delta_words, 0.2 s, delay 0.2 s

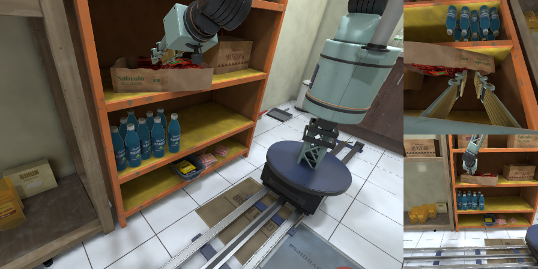R -131 147 736, -52 50 69, -83 -12 -55, 26. Base. Camera 1005, 4 52 85, 100 -9 0

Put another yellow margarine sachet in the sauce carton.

R right 60 down 53 near 19 tipnear 4 ccw 5 tipright 9 open 49 B500500500
